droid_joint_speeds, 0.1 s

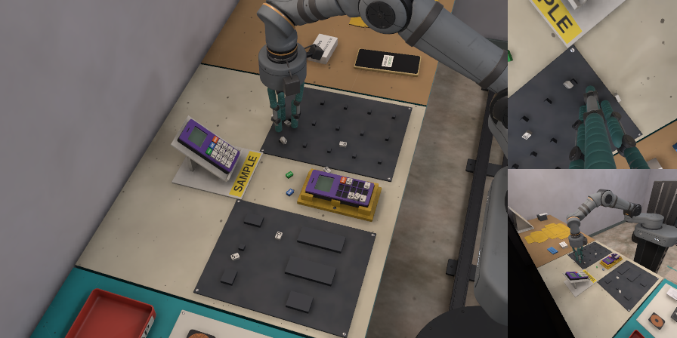R joints 62 -51 58 64 -19 68 -124, 606 -223 803, 0 0 -100, 100 9 0, 28. Torso joints 689. Camera 265 735 1830, 27 -59 -76, -94 -34 -7

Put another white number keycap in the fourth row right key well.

[-0.01, 0.01, 0.04, -0.02, 0.01, -0.03, 0.01, 0.78, 0.000]
